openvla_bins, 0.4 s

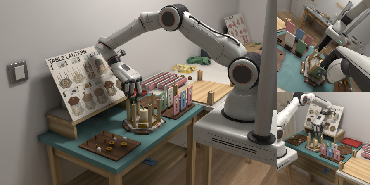R -30 34 1605, 6 94 33, 80 16 -58, 4, tips 21 52 177, 34 77 178, 9 78 178, -14 58 83, -30 56 78. Base. Camera 720, -3 -93 -35

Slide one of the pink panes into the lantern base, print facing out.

128 128 128 128 128 128 13 128 128 128 127 130 128 128 129 128 128 128 128 128 128 128 128 128 128
